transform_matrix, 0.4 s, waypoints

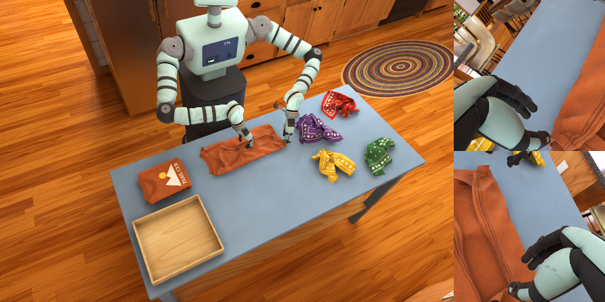R 477 -47 920, -14 -8 -99, 88 44 -16, 28, tips 13 19 104, 18 60 105, 3 59 105. L 529 154 915, -3 -5 -100, -92 40 0, 28, tips 13 -19 104, 17 -60 105, 3 -60 105. Base. Camera 1202 -522 2098, -50 27 -82, 43 90 3
right matrix: -0.450 0.882 -0.140 0.477 0.893 0.443 -0.082 -0.047 -0.010 -0.161 -0.987 0.920; gripper: 0.028; thumb: 0.013 0.019 0.104; index: 0.018 0.060 0.105; middle: 0.003 0.059 0.105
left matrix: -0.399 -0.917 -0.026 0.529 -0.915 0.400 -0.053 0.154 0.059 0.003 -0.998 0.915; gripper: 0.028; thumb: 0.013 -0.019 0.104; index: 0.017 -0.060 0.105; middle: 0.003 -0.060 0.105
base: 0.000 0.000 0.000

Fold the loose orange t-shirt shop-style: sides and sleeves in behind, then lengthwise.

right matrix: 0.001 0.990 -0.141 0.536 1.000 -0.001 -0.001 -0.190 -0.001 -0.141 -0.990 0.918
left matrix: -0.003 -0.990 -0.138 0.536 -1.000 0.003 0.005 0.139 -0.004 0.138 -0.990 0.912
